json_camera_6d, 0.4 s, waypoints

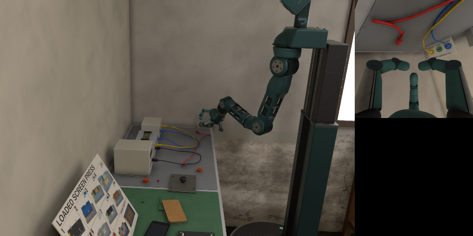R 144 26 2103, -78 34 52, -62 -50 -60, 21, tips 0 -19 137, 17 10 137, -16 9 136. Base. Camera 791, 3 -95 -33
{"arm": {"position": [0.144, 0.026, 2.103], "rotation": [-0.061, 0.795, -0.603, -0.618, -0.504, -0.603], "gripper": 0.021, "thumb": [0.000, -0.019, 0.137], "index": [0.017, 0.010, 0.137], "middle": [-0.016, 0.009, 0.136]}, "base": [0.000, 0.000, 0.000]}

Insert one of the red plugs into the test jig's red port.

{"arm": {"position": [0.141, 0.032, 2.105], "rotation": [-0.471, 0.474, -0.744, -0.483, -0.844, -0.233], "gripper": 0.021, "thumb": [0.000, -0.019, 0.136], "index": [0.017, 0.010, 0.137], "middle": [-0.017, 0.009, 0.137]}, "base": [0.000, 0.000, 0.000]}
